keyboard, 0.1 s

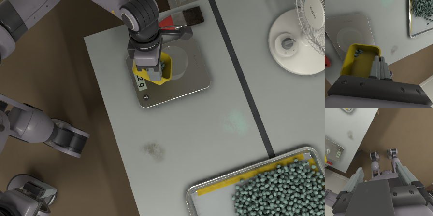R -236 663 -82, 0 100 0, -44 0 -90, 94. L -23 867 234, 13 92 -37, -12 -36 -93, 3. Camera 1790, -1 99 17, 100 1 0

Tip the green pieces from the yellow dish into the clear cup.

L> d5 r3 w2 k2 q2 j2 x3
